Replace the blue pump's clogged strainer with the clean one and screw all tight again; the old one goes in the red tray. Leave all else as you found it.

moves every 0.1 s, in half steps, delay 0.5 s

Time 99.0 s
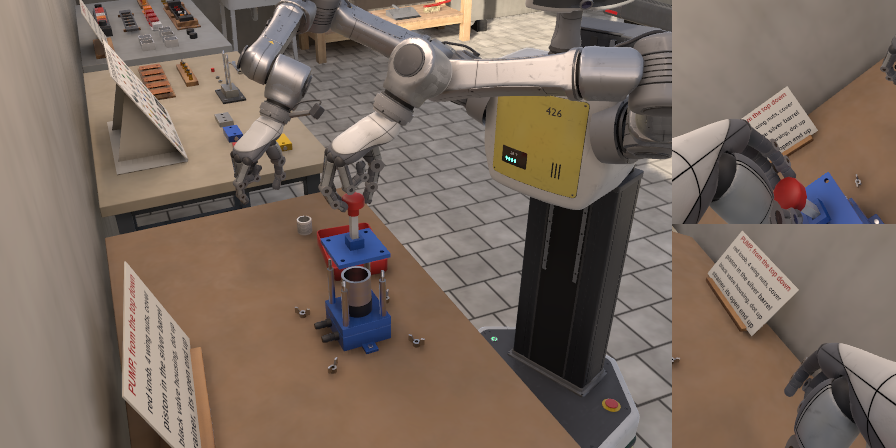C530 R456653546500600500425500433042t512511630i516591631m506547580r489543571e486584648 L502627487500600500594500535028t515472634i526428635m506428635r489453560e612575468

Rm501516500r503524500 Lt503466487
Rr502510498 Lt503466487
Lt503466487
R505498497t501504501i500495501m500498500r500498500 L504496495t503466487
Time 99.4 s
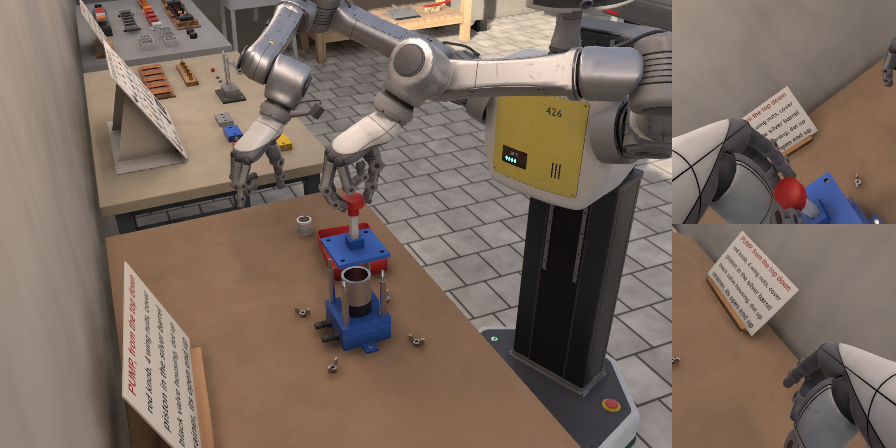C530 R456653546500600500425500433077t510496634i522607636m505572627r487555616e486584648 L502627487500600500594500535028t515472634i526428635m506428635r489453560e612575468

R518498481500502500500t501507501i500491501m500494500r500492500 L508496475t503466487
R534498460500506500500t502510501i500489501m500491500r500490500 L513494448t503466487
R552496436500510500500t502510500i500490500m500489500r500490500 L519492419t503466487e524514481
R563496420500512500500t502510500i500490500m500489500r500490500 L520492402t503466487e525516479
